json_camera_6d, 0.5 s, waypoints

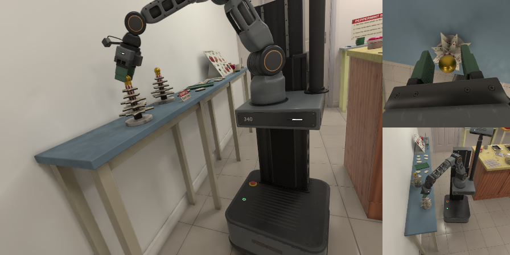R -254 -192 716, -33 87 37, 13 -35 93, 49. Base. Camera 1042, -20 -93 -32
{"arm": {"position": [-0.254, -0.192, 0.716], "rotation": [-0.936, -0.353, 0.001, 0.132, -0.346, 0.929], "gripper": 0.049}, "base": [0.000, 0.000, 0.000]}

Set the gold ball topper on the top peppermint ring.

{"arm": {"position": [-0.244, -0.205, 0.710], "rotation": [-0.935, -0.353, 0.001, 0.131, -0.346, 0.929], "gripper": 0.056}, "base": [0.000, 0.000, 0.000]}
